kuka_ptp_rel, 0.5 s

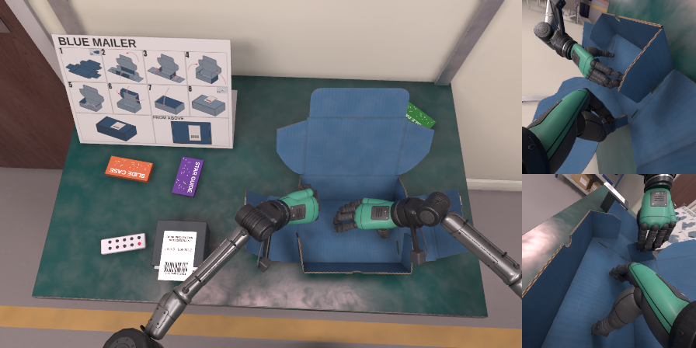R joints 63 33 -64 86 84 -61 -41, 522 -31 795, 2 3 -100, 17 99 3, 96, tips 14 -11 122, 22 106 124, 3 107 126, -12 107 122, -28 103 103. L joints 59 52 -60 102 76 -42 -63, 575 125 849, 59 0 -81, -1 100 0, 0, tips 12 -38 124, 17 -50 123, 5 -50 123, -12 -50 118, -27 -50 109. Torso joints 218. Base. Camera 210 211 1848, 40 1 -91, 2 -100 0

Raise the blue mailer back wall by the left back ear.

R: PTP_REL {A1 0.06, A2 -0.19, A3 0.02, A4 -0.41, A5 0.12, A6 -0.07, A7 -0.22}
R: GRIP(87.4)
L: PTP_REL {A1 -1.71, A2 0.70, A3 -0.55, A4 1.04, A5 -1.24, A6 1.67, A7 0.48}
L: SET_ring({ring_x -0.2, ring_y -3.2, ring_z -0.2})
